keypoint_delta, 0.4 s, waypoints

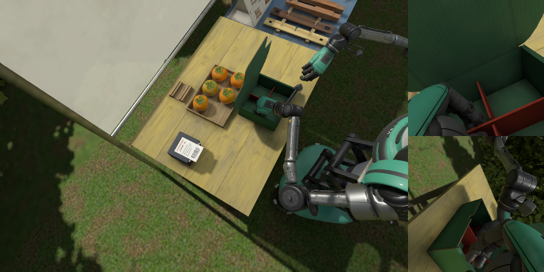R 377 868 582, -43 89 14, -44 -7 -89, 9, tips 15 35 124, 24 59 126, 6 59 126, -10 40 66, -21 39 59. L 199 961 485, 4 96 27, 88 9 -47, 0, tips 16 -38 124, 25 -52 126, 7 -52 126, -10 -43 56, -22 -42 51. Base. Camera 1809, -9 94 33, 100 10 0

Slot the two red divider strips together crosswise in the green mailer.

R500500500498500496502501504t500501500i500500500m500500500r500500500l500500500 L500501500505500497494499503t500506500i500493500m501494500r500500501l501501501 B500500500
